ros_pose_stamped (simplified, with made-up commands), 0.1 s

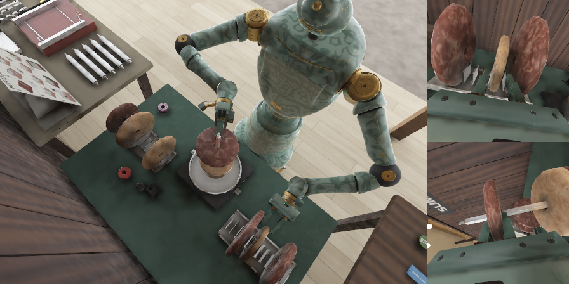R 580 -22 295, 83 56 -5, -4 -3 -100, 18. L 647 314 93, 99 0 -12, 0 -100 2, 36. Base. Camera 867 192 1018, -33 -27 -90, -68 73 3
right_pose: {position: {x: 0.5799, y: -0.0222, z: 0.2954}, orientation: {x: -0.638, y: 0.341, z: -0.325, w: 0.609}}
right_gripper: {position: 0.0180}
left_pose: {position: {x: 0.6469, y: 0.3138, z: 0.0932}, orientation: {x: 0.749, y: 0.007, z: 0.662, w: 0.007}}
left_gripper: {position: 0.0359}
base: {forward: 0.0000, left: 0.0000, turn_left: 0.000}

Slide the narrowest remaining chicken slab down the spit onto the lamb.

right_pose: {position: {x: 0.5807, y: -0.0232, z: 0.2504}, orientation: {x: -0.646, y: 0.346, z: -0.318, w: 0.601}}
right_gripper: {position: 0.0000}
left_pose: {position: {x: 0.6650, y: 0.3134, z: 0.0925}, orientation: {x: 0.750, y: 0.007, z: 0.661, w: 0.008}}
base: {forward: -0.0002, left: -0.0001, turn_left: 0.000}
